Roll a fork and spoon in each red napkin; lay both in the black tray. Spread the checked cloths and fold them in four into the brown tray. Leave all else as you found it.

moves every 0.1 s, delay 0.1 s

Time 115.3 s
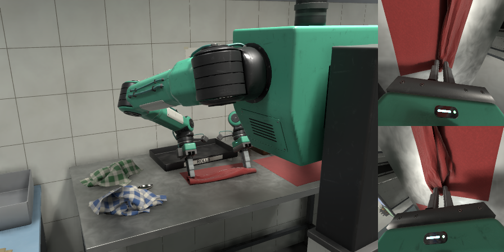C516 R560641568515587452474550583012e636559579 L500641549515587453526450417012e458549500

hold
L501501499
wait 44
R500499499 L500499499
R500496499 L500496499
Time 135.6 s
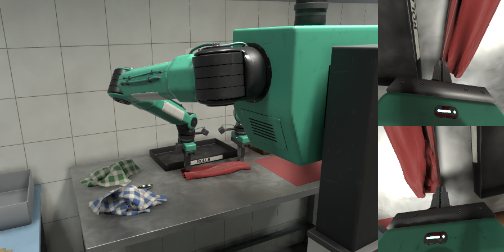C516 R556639589499600503467497594002e642550581 L495640567499600504533504406002e452539498

R503487491502500501500 L504486489
R504488490502499500500 L504487487501499500500
R504487489 L505488486
R505488488501499500500 L505489486501499500500
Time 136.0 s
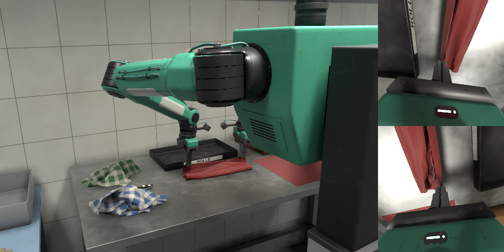C516 R557634586498600505466494594002e645547581 L496634563498600505534506406002e448533496

R505489488 L505490487501499501500
R505490488501499500500 L505490486501499501500
R504489488 L504489486
R504489487501499500500e505492501 L504489486501499500500
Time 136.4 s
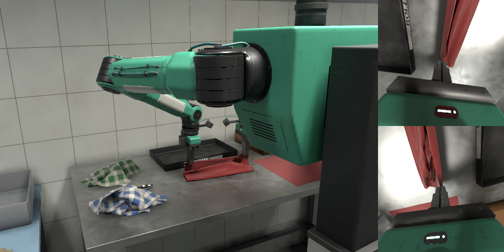C516 R559628580498600507465493593002e648545581 L499629557497600507535508407002e445530493

R505489488501499501500e505492500 L505489486
R505489488 L505489486500499500500
R505488488500499500500 L505488486500499500500
R505488488e502496500 L505489486500499500500e497489496
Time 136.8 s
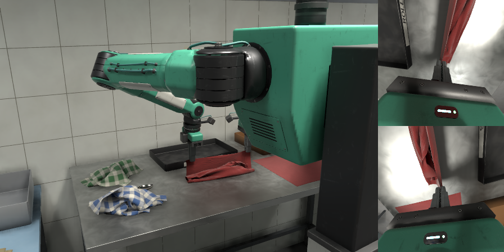C516 R561623576497600508464491593002e651542581 L500624552497600508537509407002e443526490

R504488488500499500500e504495500 L505488486
R505488488500499500500e504494500 L505488486500499500500
R505489488 L505489486
R504489488500499500500 L504489486500499501500
